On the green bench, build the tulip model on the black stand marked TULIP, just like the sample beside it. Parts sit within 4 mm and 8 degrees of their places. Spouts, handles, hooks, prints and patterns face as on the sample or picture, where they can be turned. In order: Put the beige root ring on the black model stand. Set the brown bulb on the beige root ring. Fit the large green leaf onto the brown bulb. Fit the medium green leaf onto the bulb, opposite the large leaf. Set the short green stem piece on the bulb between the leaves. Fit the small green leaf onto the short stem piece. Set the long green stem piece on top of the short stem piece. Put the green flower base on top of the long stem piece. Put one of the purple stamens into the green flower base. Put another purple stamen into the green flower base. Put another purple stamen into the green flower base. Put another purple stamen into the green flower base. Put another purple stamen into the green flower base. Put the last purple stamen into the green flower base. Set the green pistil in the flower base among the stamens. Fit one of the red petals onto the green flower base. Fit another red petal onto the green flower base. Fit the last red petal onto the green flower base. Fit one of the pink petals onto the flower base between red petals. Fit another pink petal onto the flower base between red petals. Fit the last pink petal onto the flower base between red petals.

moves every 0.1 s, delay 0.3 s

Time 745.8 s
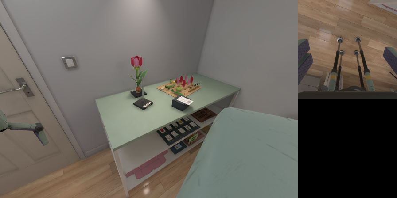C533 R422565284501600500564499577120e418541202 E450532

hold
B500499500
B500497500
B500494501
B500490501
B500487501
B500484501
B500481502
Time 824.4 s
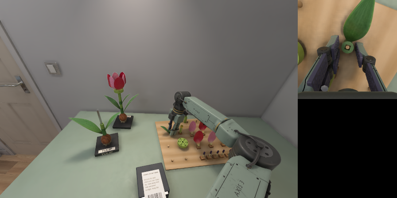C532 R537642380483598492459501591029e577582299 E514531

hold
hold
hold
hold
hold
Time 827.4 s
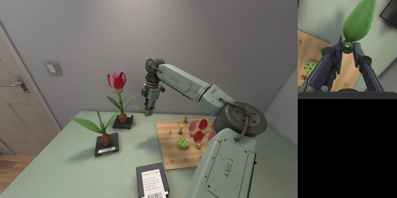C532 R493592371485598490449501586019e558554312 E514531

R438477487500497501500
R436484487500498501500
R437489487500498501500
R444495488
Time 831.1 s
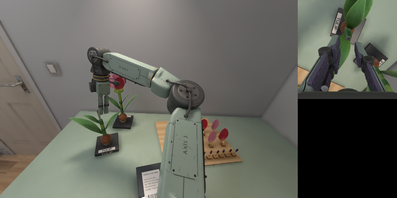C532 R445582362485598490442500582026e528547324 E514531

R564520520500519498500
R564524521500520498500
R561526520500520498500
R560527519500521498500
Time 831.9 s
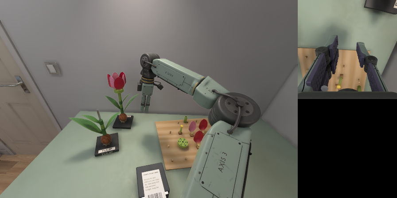C532 R497593379486599497490501599033e557551310 E514531

R562527520501521500500
R562527520501521500500
R562528520501521500500
R560527520501521500500
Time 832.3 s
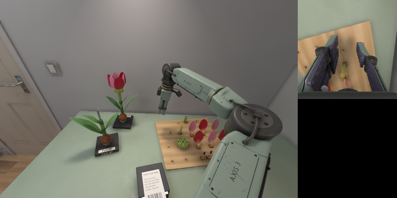C532 R526606388486599503524500597033e568558303 E514531

R561527520501522501500
R559526519501520501500
R551523517501518501500
R540518514502514500500
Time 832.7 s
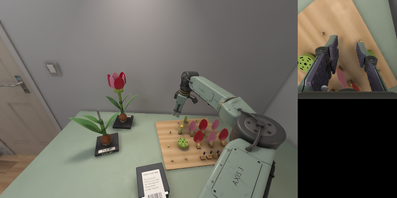C532 R550617396487599507550500587033e571563302 E514531

R522510508501508499500
R507503503
hold
R499499500501500500500
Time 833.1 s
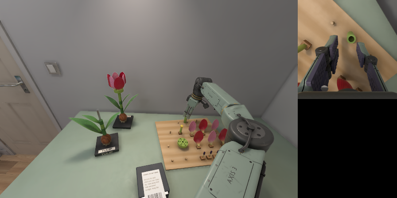C532 R570626402488599511569500572033e571569304 E514531

hold
hold
R499499501
hold
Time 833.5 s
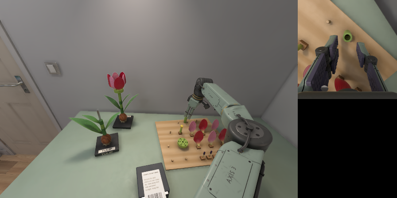C532 R571626402488599512570500571033e571570305 E514531

R498506502
R496517504
R495523504
R497521503
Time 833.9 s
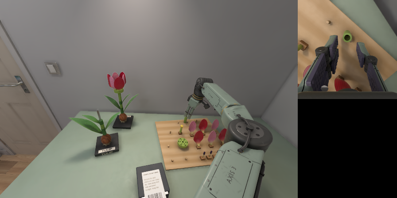C532 R571626403488599512570500571033e571570305 E514531

R499513502
R500505501
hold
R500500500501500500480
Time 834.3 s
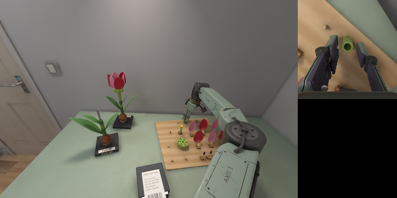C532 R569635404488599512570500571033e570574306 E514531

hold
R500500500
hold
hold
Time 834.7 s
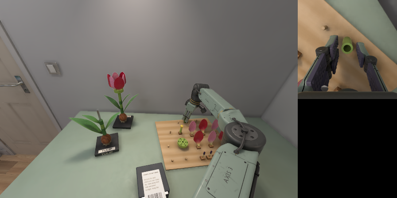C532 R569635404488598513570499572030e571575306 E514531

hold
hold
hold
R500489500
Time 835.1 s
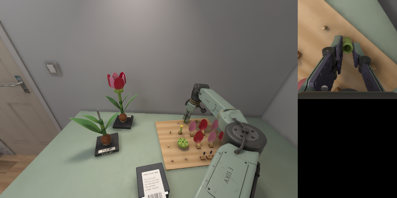C532 R569635404488598513570499571017e571575306 E514531

R500481500
R500484500
R498492499499499500500
R488484496499496500500
R474470491500493500500e503487494
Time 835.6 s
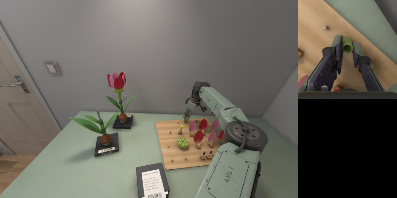C532 R569630404488598513570499571017e570572306 E514531

R460464485500490499500
R449466482499487499500
R444469481498486499500
R441470480498485500500
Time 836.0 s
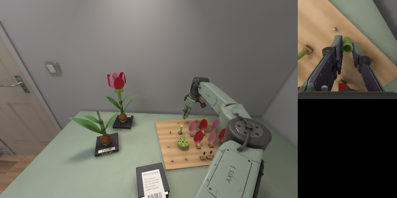C532 R561621402488598512565499576017e571567303 E514531

R441471479499485500500
R442472480499485500500
R440471479499485500500
R441471479498485501500
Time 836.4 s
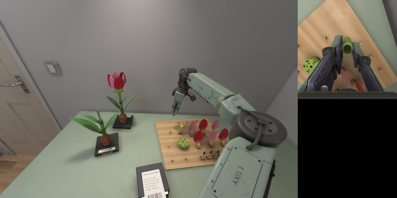C532 R540609394488599509549499587017e570560302 E514531

R440471479499485501500
R441471480499485501500
R442472480499485500500
R442471480499485500500
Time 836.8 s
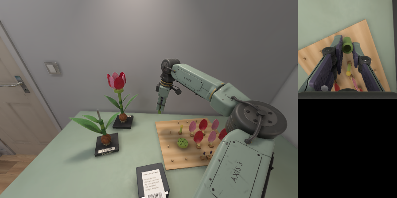C532 R515597385486599505529499596017e565552304 E514531

R441471480499485501500
R442472480499485501500e469491516
R441473480500486501500e466496519
R440476480500487501500e463502521
